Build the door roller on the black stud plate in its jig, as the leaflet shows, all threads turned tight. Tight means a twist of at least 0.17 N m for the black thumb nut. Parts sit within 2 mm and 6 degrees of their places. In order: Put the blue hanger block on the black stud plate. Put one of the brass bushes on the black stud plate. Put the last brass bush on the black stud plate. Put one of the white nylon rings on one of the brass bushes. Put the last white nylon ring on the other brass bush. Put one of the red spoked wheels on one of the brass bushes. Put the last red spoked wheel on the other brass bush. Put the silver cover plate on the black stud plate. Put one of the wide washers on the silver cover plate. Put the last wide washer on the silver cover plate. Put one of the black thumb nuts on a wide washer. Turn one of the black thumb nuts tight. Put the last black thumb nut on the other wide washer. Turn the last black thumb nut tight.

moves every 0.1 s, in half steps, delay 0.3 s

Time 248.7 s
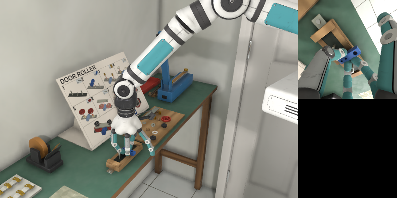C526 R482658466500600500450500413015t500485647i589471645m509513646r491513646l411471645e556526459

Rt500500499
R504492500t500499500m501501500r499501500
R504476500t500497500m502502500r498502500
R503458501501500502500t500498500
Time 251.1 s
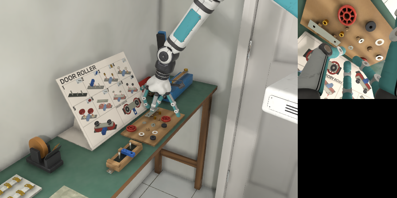C526 R507647531486599507429495429024t500480647i612464629m511516646r488516647l387464629e574509491

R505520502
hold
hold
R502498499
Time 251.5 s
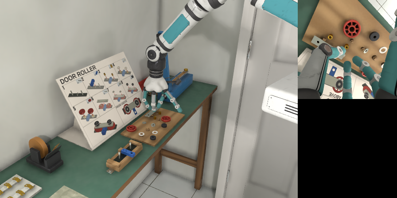C526 R509652535500600499426499432024t500480647i612464629m511516646r488516647l387464629e571518495

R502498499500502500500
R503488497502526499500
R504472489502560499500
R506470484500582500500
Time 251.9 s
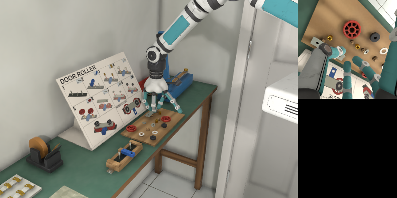C526 R509652535500600499426500433024t500480647i612464629m511516646r488516647l387464629e571518495

R507482482500588500500
R506496480500590500500
R506504480500590500500
R505514482500582500500
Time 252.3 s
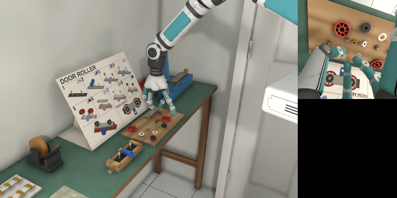C526 R510647532500600500402500481024t500480647i612464629m511516646r488516647l387464629e572514493

R503524488500572500500
R504522494500548500500
R504508498501520502500
hold
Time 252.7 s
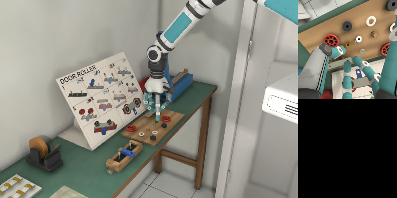C526 R510650528501600500406500535024t500480647i612464629m511516646r488516647l387464629e572514492

hold
R504516498
R502536499498500501500
R503542501
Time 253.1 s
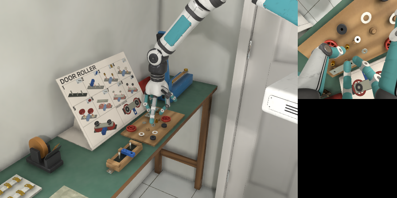C526 R510652528500600501413500549024t500480647i612464629m511516646r488516647l387464629e571515492

R503534501
R504526498
R502518499
R503510501
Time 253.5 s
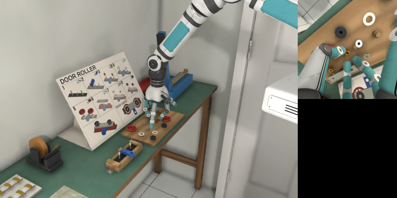C526 R510660528500600500413500549024t500480647i612464629m511516646r488516647l387464629e569521494

hold
hold
hold
Rt500504500m498498500r502497500
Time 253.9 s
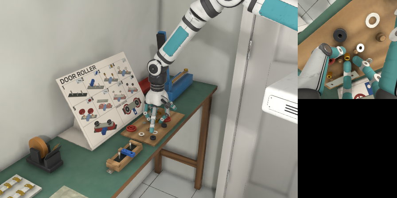C526 R510663528500600500413500549024t500480647i612464629m511516646r488516647l387464629e568523494

Rt500505500m498496500r503496500
Rt500505500m498496500
Rt500505500m497496500r503496500
Rt500505500m497496500r503496500
Rt500505500m497496500r503496500
Rm497496500r503495500
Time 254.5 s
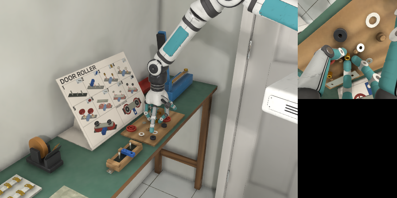C526 R510663528500600500413500549015t500485647i612464629m510513646r491513647l387464629e568523494

Rt500503498m498498498r502498498
Rt500506496i497501503m497496496r503496496l503501503
Rt500508495i494502505m496495496r504495496l506502505
Rt500507496
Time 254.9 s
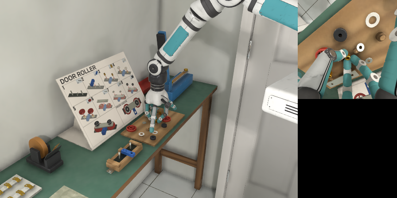C526 R510663528500600500413500549009t500488648i612464629m508511648r492510648l387464629e568523494

Ri494502505l506502505
Ri494502505l506502505
Ri494502505l506502505
Ri494502504l506502504
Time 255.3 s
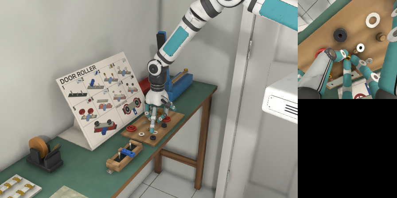C526 R510663528500600500413500549008t500489647i608465633m508510647r493510647l392465633e568523494

R502486499i494502504r504496497l506502504
R501468497i493502504l507502504
R494456483i493502504l507502504
R483454457i493502504l507502504
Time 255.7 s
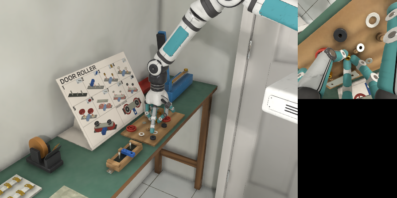C526 R510663528500600500413500549008t500489647i600468639m508510647r493510647l399468639e568522494

R467460431i494502503l506502503
R456468412
R454478402499502498500
R453482399
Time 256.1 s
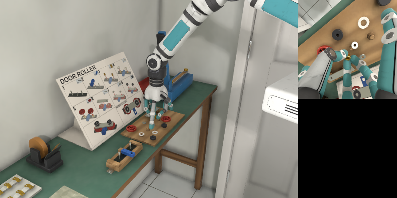C526 R508655524500600500413500549008t500489647i594470643m508510647r493510647l406470643e569517491

R451486399
R451488399
R453492399
R452492397499502503500
